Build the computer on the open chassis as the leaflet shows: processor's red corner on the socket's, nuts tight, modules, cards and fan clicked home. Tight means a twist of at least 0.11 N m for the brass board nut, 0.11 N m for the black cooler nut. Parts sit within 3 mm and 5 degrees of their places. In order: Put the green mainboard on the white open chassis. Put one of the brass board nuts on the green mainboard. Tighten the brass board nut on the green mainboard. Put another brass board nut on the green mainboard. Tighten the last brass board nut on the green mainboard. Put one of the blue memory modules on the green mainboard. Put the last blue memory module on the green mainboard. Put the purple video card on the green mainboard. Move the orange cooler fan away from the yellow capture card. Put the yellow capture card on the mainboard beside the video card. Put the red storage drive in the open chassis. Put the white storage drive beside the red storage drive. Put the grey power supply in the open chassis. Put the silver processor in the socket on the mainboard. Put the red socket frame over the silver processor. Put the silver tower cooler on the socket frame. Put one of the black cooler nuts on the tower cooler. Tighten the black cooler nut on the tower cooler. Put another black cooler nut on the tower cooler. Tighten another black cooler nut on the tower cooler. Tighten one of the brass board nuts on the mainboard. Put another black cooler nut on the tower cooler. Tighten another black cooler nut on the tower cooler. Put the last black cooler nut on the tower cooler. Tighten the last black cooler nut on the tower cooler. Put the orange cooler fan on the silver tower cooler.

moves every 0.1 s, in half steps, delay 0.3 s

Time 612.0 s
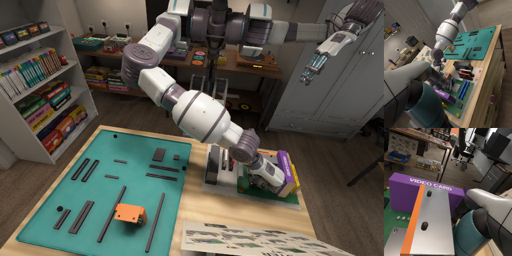C542 R585661343510598516587499451020t522528653i523584655m508554591e462570395 L634579423500600500575500567119t521512652i534373655m509371655e705564531

R497500500497490497500
Rt499503500
Rt499503500
R502502499t499503500
Rt499503500
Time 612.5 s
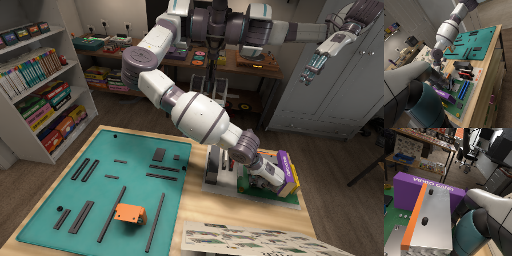C542 R585661343510598516590498456019t522530654i523583655m508554593e461573396 L634579423500600500575500567119t521512652i534373655m509371655e705564531

R500492500t500504500i501497500
R500474500t500505499i500496499
R500446500t501509498i501491498m500500497e493464498
R498420501t500501500i500499500m500500501e489446499
R493402504m500500501e478440502
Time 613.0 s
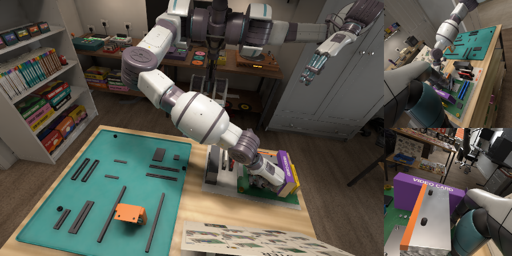C542 R585660343510598516590498456014t521534654i523582655m508554593e461573396 L635579423500600500575500567119t521512652i534373655m509371655e705564531

R484400506e473442505
R469406510e459444511
R452412517501498502500e444448518
R434424524e430456525
R417438528500496500500e418464532
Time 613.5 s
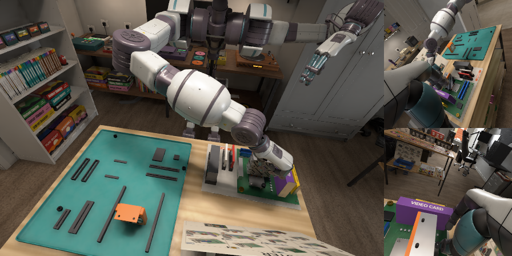C542 R583637344511598515590497456011t521536653i523580655m508554593e456560396 L635579423500600500575500567119t521512652i534373655m509371655e705564531

R405458533e410474539
R399476535501498502500e407486544
R395492536501496502500e405500548
R395498536500496503500e410502552
R395502536e410508557
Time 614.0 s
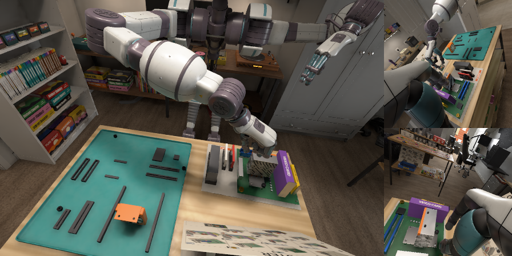C542 R562620351510598514590497457011t521536654i523580655m508554593e436548404 L634579423500600500575500567119t521512652i534373655m509371655e705564531

R395500536501498502500e415504561
R393504537501496502500e416510565
R393500537e421508568
R393504537501496502500e423514573
R395502536501496502500e427516574
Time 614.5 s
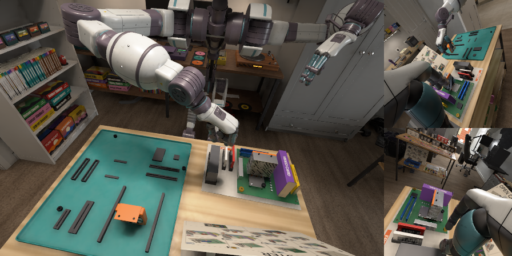C542 R534619361509599513591498459011t521536654i523580655m508554593e411548419 L634579423500600500575500567119t521512652i534373655m509371655e705564531

R395502536500496503500e432514578
R393502537e436512582
R393500537501498502500e441512583
R393506537501496502500e444512586
R395502536e451512585
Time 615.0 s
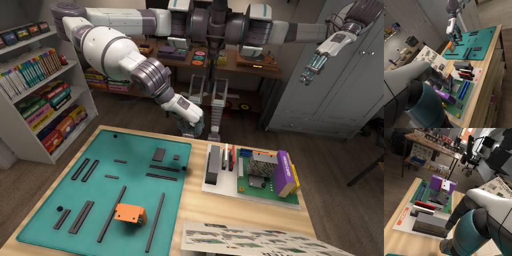C542 R506619370507599512593498462011t521536654i523580655m508554593e391551439 L634579423500600500575501567119t521512652i534373655m509371655e705564531

R395500536500496503500e455512587
R393504537e461514585
R392502536501498502500e464512588
R395502536501498502500e470510585
R395500536500496503500e476508580
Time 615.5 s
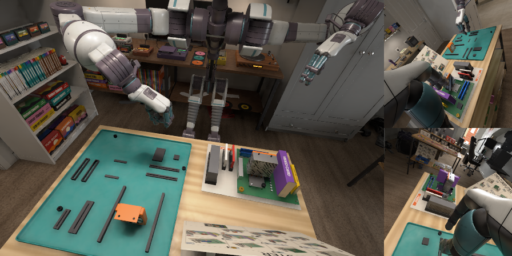C542 R477619381506599511594498465011t521536654i523580655m508554593e376554463 L634579423500600500575500567119t521512652i534373655m509371655e705564531

R393500534e479506580
R392504536501498502500e482510578
R392504536500496503500e485508578
R393512537e490512569
R396520535500498503500e493508563
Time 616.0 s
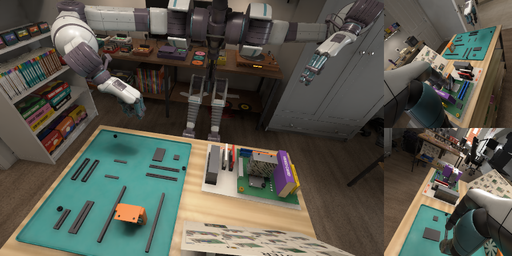C542 R449619390506599510594498467011t521536654i523580655m508554593e368557486 L634579423500600500575500567119t521512652i534373655m509371655e705564531

R402540532
R412560529501498502500
R427580525501496502500
R446594519
R465602511
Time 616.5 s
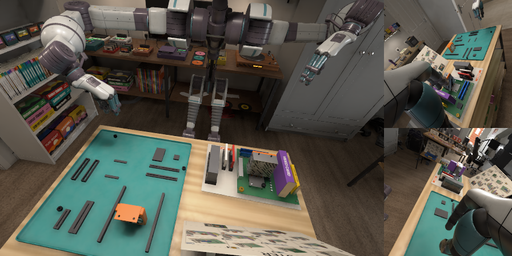C542 R422625400505600509595498469011t521536654i523580655m508554593e365559505 L634579423500600500575500567119t521512652i534373655m509371655e705564531

R481600505
R493588504
R497568503
R500546500e499498490
R500526500498500501500e501498492
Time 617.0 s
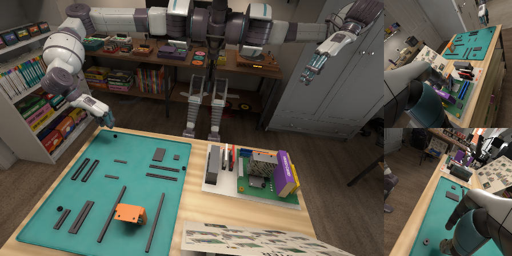C542 R411650404504599510595499470011t521536654i523580655m508554593e365564508 L634579423500600500575500567119t521512652i534373655m509371655e705564531

hold
hold
hold
hold
hold
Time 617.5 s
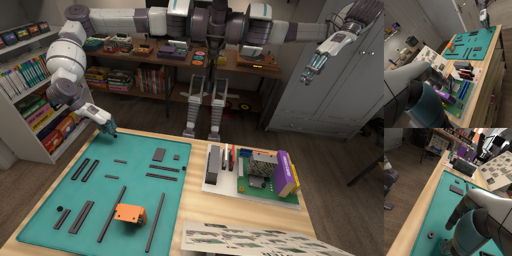C542 R411659404504600509595499470011t521536654i523580655m508554593e365565505 L634579423500600500575500567119t521512652i534373655m509371655e705564531

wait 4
R505512509
R511524519
R516538528
R516544528497498500500
R511540519
R505526506
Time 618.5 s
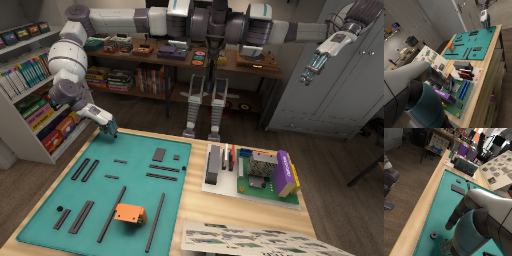C542 R412662406504600509595499470011t521536654i523580655m508554593e365565506 L634579423500600500575500567119t521512652i534373655m509371655e705564531

R502514499
hold
R500500500
hold
Rt500503500i500499500
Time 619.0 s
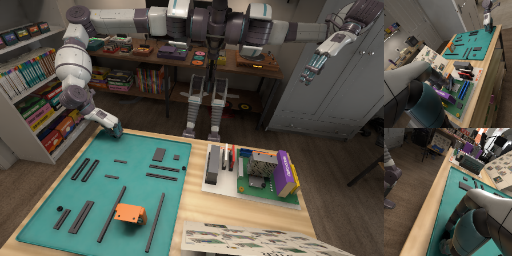C542 R414670410504600508596499471011t522536654i523580655m508554593e365567507 L634579423500600500575500567119t521512652i534373655m509371655e705564531

Rt500506500i500495500
hold
Rt500507499i501495500
Rt500506499i501495500
Rt500503500i501495500
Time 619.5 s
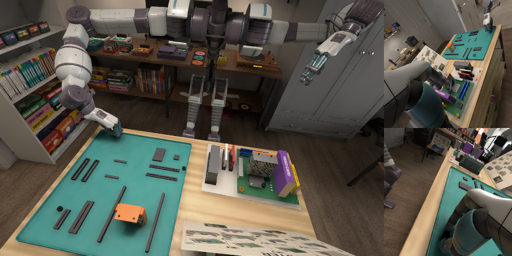C542 R414670410504600508596499471007t522538654i523578655m508554593e365567507 L634579423500600500575500567119t521512652i534373655m509371655e705564531

Rt500502499i500497499m500500499
Rt500505498i500495498m500500496
Ri500496498
Rt501508499i501494499m500500496
R500498500t501507499m500500496
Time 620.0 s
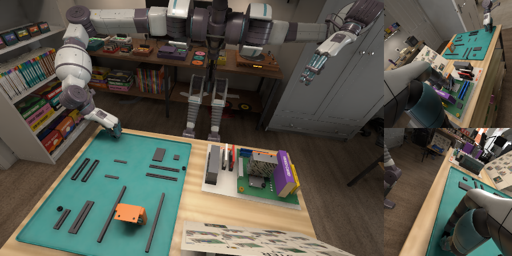C542 R414670410504600508596499471003t521541654i524574655m508554593e365567507 L635579423500600500575500567119t521512652i534373655m509371655e705564531

R500488500
R500478500m500500496
R500474500
R501478502m500500496
R500488500
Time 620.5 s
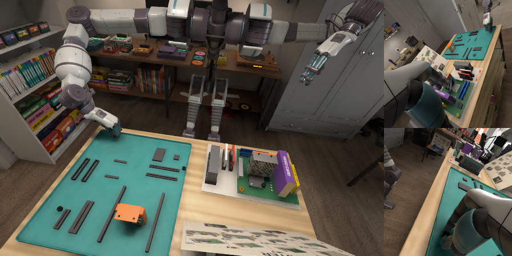C542 R414668410504600508596499471001t521543654i524574656m509555586e365567507 L634579423500600500575500567119t521512652i534373655m509371655e705564531

hold
hold
R498500501
B501500500
B509499500
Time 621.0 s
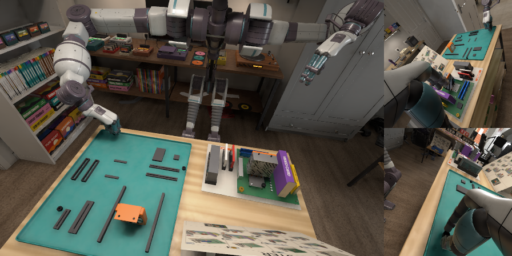C542 R414665410504600508596499471001t521543654i524574656m509555582e365566509 L634579423500600500575500567119t521512652i534373655m509371655e705564531

B523499500
B533498501
B531498501
B519499501
hold
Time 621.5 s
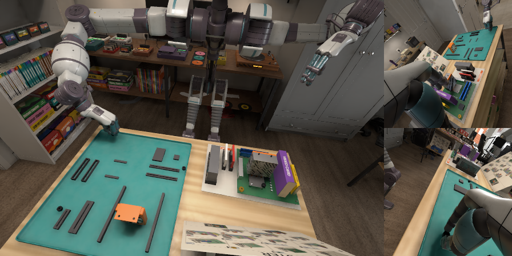C542 R413664405504600507596499471001t522543654i524574656m509555582e364566505 L634579419500600499574501567119t521512652i534373655m509371655e704564527

hold
R504490515
hold
hold
hold
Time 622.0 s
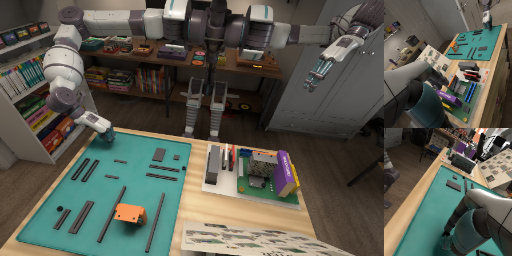C542 R412664397504600508596499471001t522543654i524574656m509555582e363566495 L632579411500600500574500567119t521512652i534373655m509371655e702564518

hold
R501496504500500500500
hold
hold
R500488497
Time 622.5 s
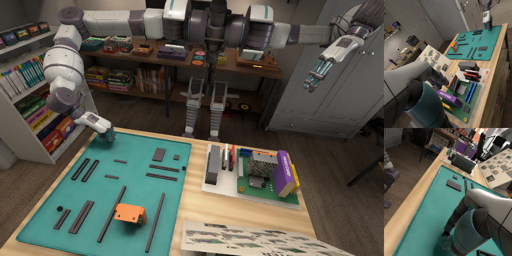C542 R412665397504600508596499471001t522543654i524574656m509555582e363566496 L632579410500600500574500567119t521512652i534373655m509371655e702564519

R500470497
R510446497
R525426495
R547424487
R566438479
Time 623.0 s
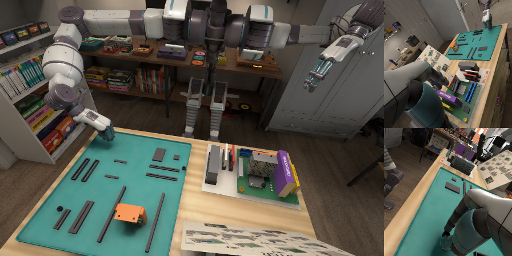C542 R412660396504600508596499471001t522543654i524574656m509555582e363565497 L632579410500600500574500567119t521512652i534373655m509371655e702564519

R585456471502500499500
R597470466502502499500
R602484467e506494432
R604492468502500499500
R604496465
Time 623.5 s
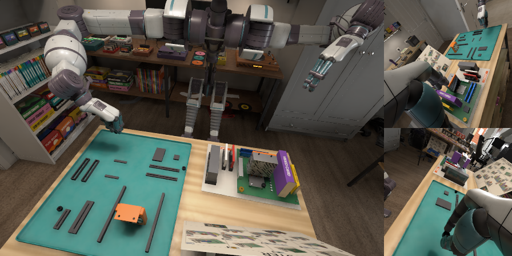C542 R429644391504600509596499471001t522543654i524574656m509555582e363564494 L632579411500600500574500567119t521512652i534373655m509371655e702564519

R605500467
R605500467499502498500
R605500467e525498414
R605500467500502497500e529494410
R604500465e535496408
